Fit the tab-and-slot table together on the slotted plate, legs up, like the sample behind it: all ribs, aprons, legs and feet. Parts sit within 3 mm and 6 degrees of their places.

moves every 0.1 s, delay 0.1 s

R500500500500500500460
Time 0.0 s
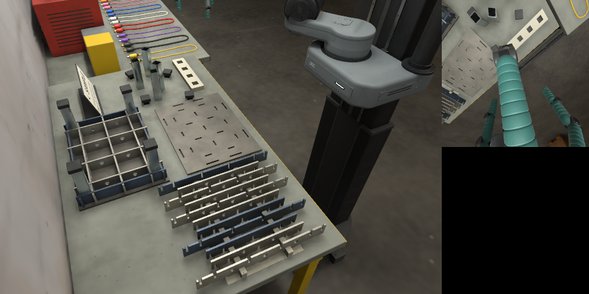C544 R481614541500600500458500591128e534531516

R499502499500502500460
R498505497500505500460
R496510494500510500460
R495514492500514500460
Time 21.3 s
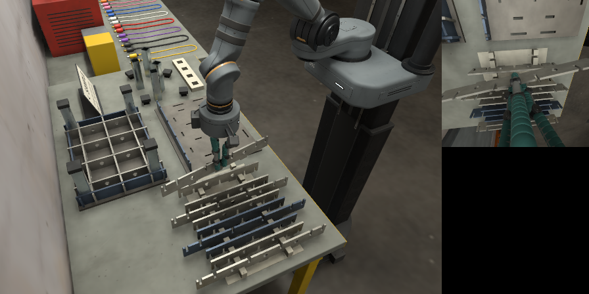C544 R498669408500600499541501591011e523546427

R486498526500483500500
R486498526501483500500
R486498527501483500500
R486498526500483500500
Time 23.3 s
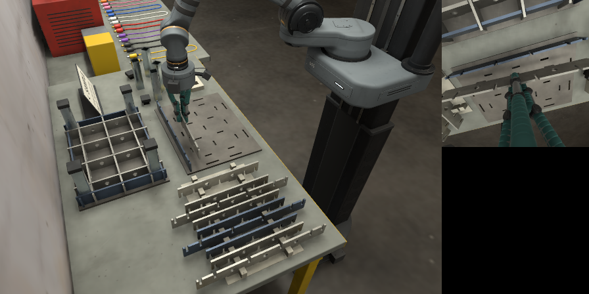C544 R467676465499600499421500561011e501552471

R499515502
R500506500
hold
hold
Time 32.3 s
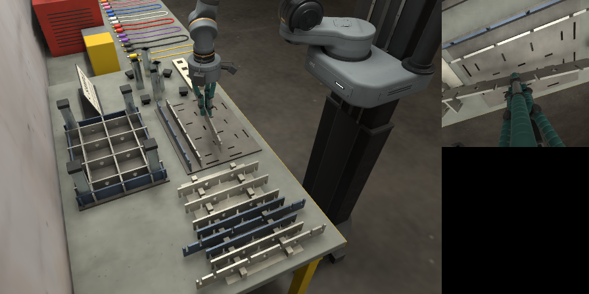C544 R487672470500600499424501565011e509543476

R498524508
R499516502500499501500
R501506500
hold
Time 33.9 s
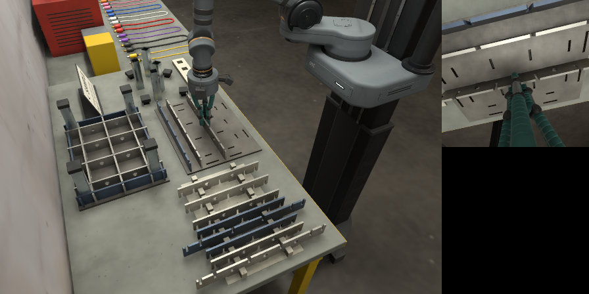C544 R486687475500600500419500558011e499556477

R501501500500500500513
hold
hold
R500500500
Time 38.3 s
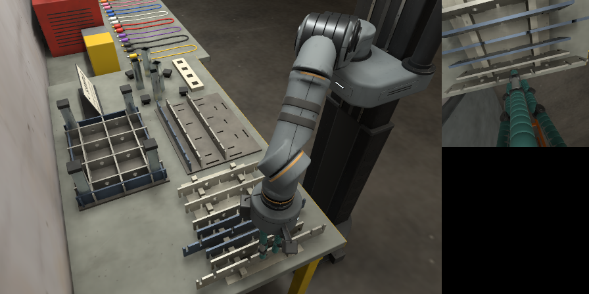C544 R526680345500600500558500581024e546569388

R500516500
R500510500499500501476
R500506500
hold
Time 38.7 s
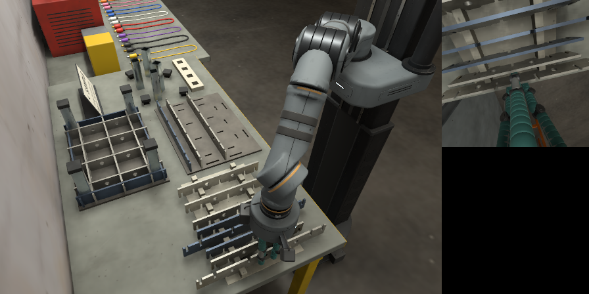C544 R526686345500600500558500581023e546574386

hold
hold
hold
hold
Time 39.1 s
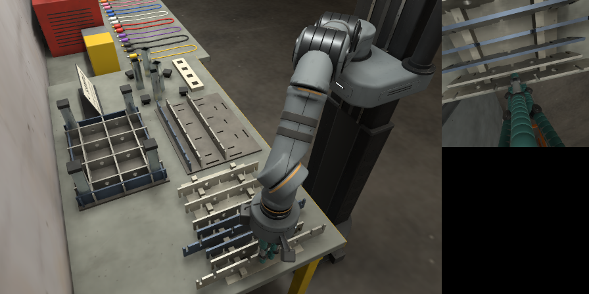C544 R526686345499600500558501581012e546574386

R500490500
R500479500
R500469500
R500464503500499500500
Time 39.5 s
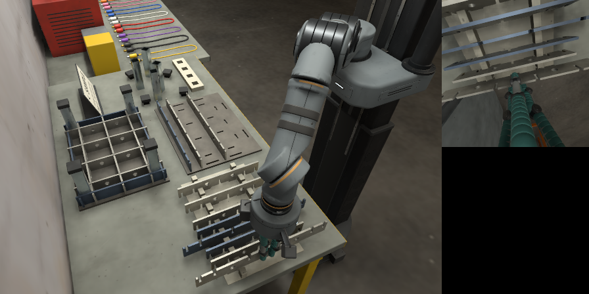C544 R526681345500600500558501581011e546571387

R498469515500495500500
R495477530501491499500
R492487543501487499500
R491493550501484499500
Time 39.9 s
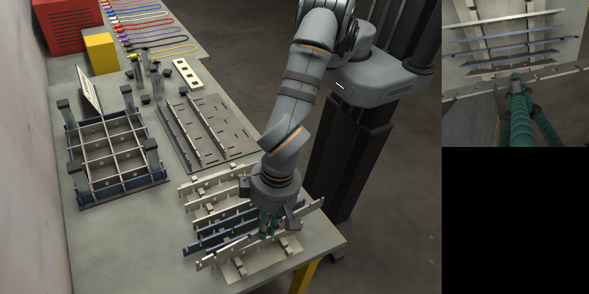C544 R525669354499600499549501587011e546559394

R492497553501484499500
R493498553501484500500
R493499552501484500500
R492499553502483499500
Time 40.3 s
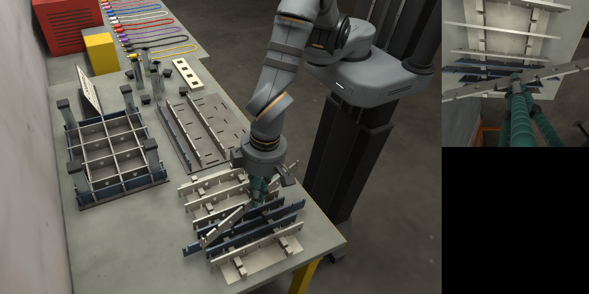C544 R521669377499600498525502597011e541548406

R491498553502483499500
R492498552501484499500
R493499552501484499500
R493499553501484500500
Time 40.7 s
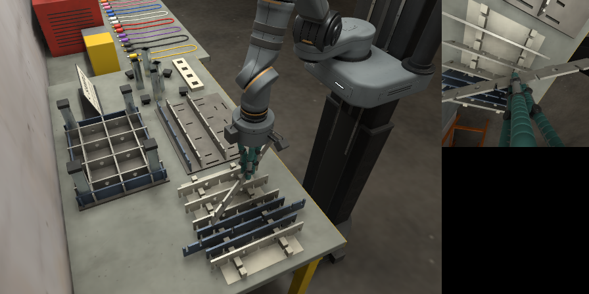C544 R518669400499600499498501600011e535542420

R492498552501484500500
R492498552502484499500
R492499552502484499500
R492499551501484500500e487497537
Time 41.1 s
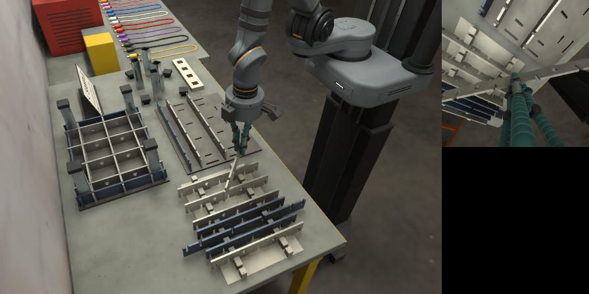C544 R514669424500600499472501596011e529539434

R493498552500484500500e489498543
R492498553500484500500e490499546
R492498552501485500500e494500547
R492499552501484499500e496502550
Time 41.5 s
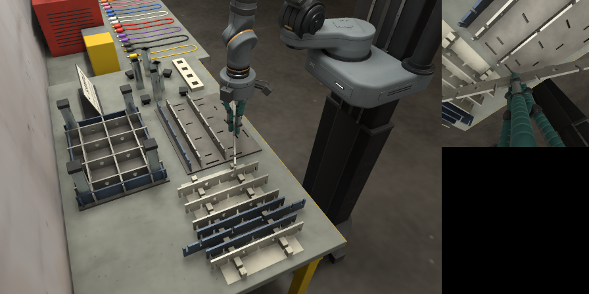C544 R511669447499600499449500586011e523537453

R492499551500484499500e498502551
R493499551500484500500e501503549
R493503551500484501500e501506547
R493510549500485500500e498511544
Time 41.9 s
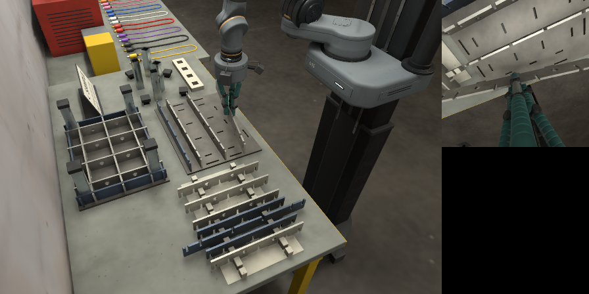C544 R507669469500600500428500570011e522538474

R494520536500490500500e489520528
R496527522500494501500e487525516
R498524509500497501500
R500516502
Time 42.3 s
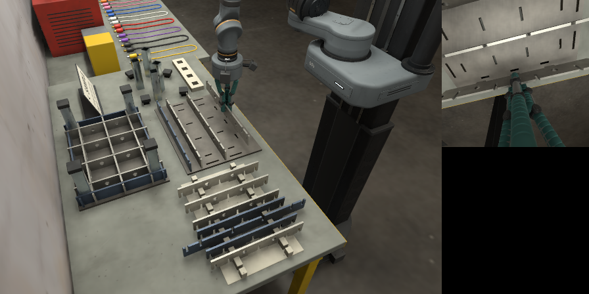C544 R505680483500600500419500559011e518547488

R501506500e501507502
R500500500e504502503
Re503501501
hold
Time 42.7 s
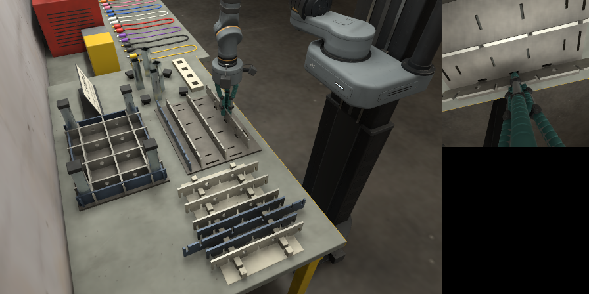C544 R505683484500600499419500558011e517551488

hold
R501501499
R501503499
R501504500
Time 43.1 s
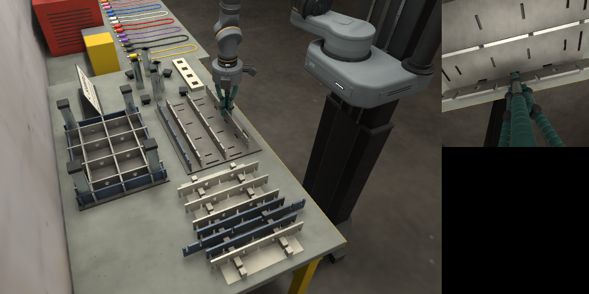C544 R505684483500600500419500558011e517552488

R500503500
R501503500
R501503500
R500503500
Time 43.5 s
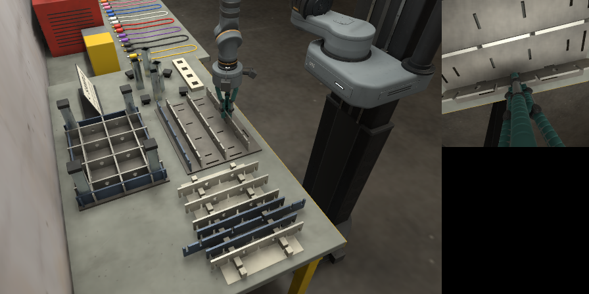C544 R505686483499600500419500558011e516554488

R500503500500500499500
hold
hold
R500501500500500500513
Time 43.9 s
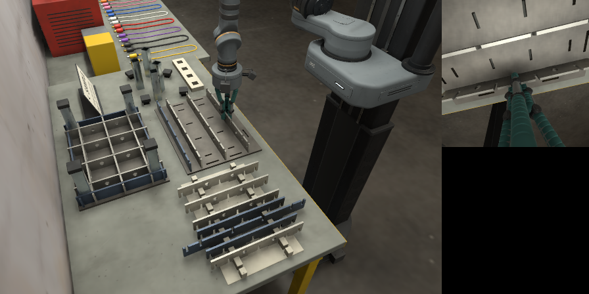C544 R505687483500600500419500558011e516555488

hold
hold
hold
hold
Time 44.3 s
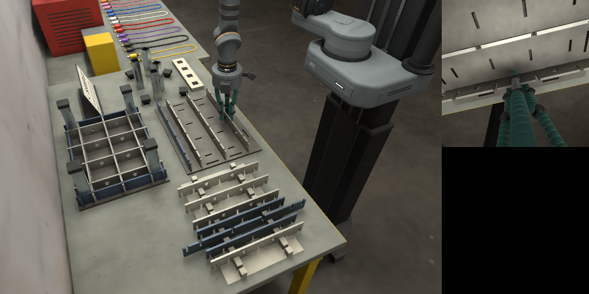C544 R505688483500600500419500558024e516556488

hold
R500489500
R500478498
R502470488500505500500
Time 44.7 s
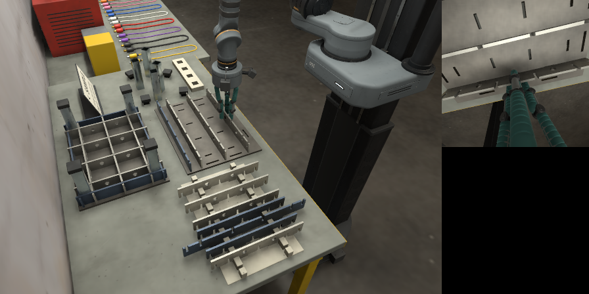C544 R505684483500600499419500558024e516554488

R504467475500510500500
R504477462500515500500
R505490453501518499500
R505497449501519499500
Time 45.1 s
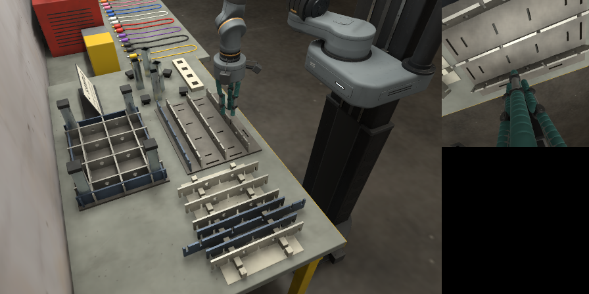C544 R507673471500600499430500572024e523543482

R505499449500519500500
R506500451499519500500
R506500450499519500500
R505500450500519500500
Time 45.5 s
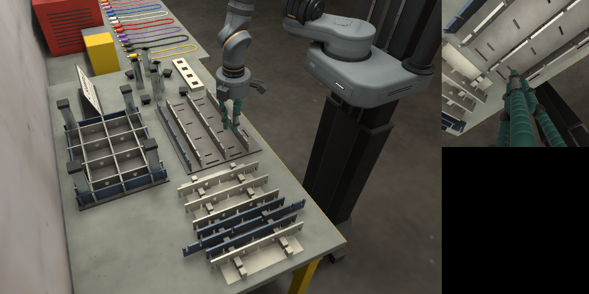C544 R509672448500600500454500589024e525544465

R505500450500519500500
R505500450499519500500
R505500450499519500500
R505500451500519500500
